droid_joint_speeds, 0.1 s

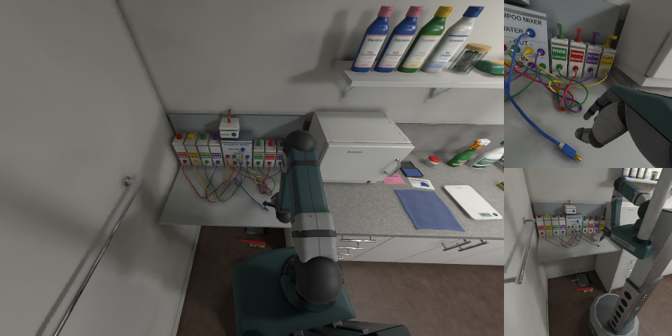R joints 9 64 132 -64 42, 484 -32 921, 36 35 -86, 75 -66 4, 12, tips 15 27 124, 15 66 125, 6 43 74. Torso joints 842. Base. Head -10 49. Camera 17 160 1790, 64 -11 -76, -17 -99 0

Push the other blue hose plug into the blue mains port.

[-0.04, 0.06, 0.00, -0.05, 0.00, 0.88, 0.000, 0.000, 0.000, 0.000, 0.000, 0.000, 0.000, 0.000, 0.000, 0.000, 0.000, 0.000, 0.00, 0.00, 0.00]
